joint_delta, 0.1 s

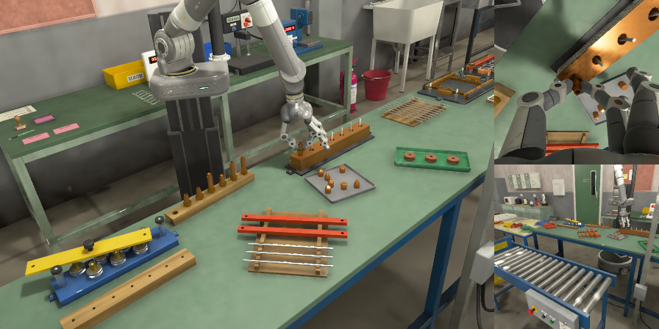R joints -46 43 19 120 -45 21 11, 270 423 101, 2 8 -100, 16 98 8, 8, tips 0 -17 175, 30 94 176, 0 15 177, -30 95 177. Torso joints 932. Base. Camera 1590 192 801, -87 2 -50, 7 99 -9

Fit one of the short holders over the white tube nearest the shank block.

R483522480493494479517492t500523489i500500500m500463479r500500500 B500500500
